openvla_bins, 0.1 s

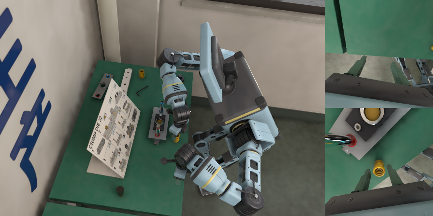R 78 147 1573, -7 58 81, 61 -62 50, 47. L 83 314 1365, -5 59 81, 28 -77 58, 70. Base. Camera 2260, 6 -58 -81

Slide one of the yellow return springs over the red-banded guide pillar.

128 130 131 128 128 128 108 128 128 128 128 128 128 162 128 128 128
